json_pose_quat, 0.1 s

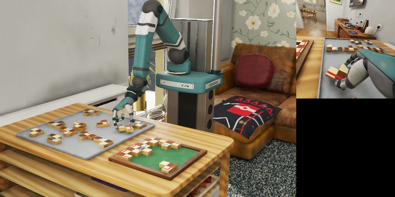R 557 15 37, 30 40 -87, 81 -58 0, 37, tips 15 10 124, 15 80 125, 6 44 66. Base. Camera 1786 1024 610, -79 -56 -27, -58 82 0
{"arm": {"position": [0.557, 0.015, 0.037], "rotation": [0.116, -0.859, -0.442, -0.232], "gripper": 0.037, "thumb": [0.015, 0.010, 0.124], "index": [0.015, 0.080, 0.125], "middle": [0.006, 0.044, 0.066]}, "base": [0.000, 0.000, 0.000]}

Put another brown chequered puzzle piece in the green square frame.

{"arm": {"position": [0.560, 0.043, 0.065], "rotation": [0.111, -0.837, -0.501, -0.187], "gripper": 0.022, "thumb": [0.015, 0.016, 0.124], "index": [0.016, 0.073, 0.125], "middle": [0.006, 0.044, 0.065]}}
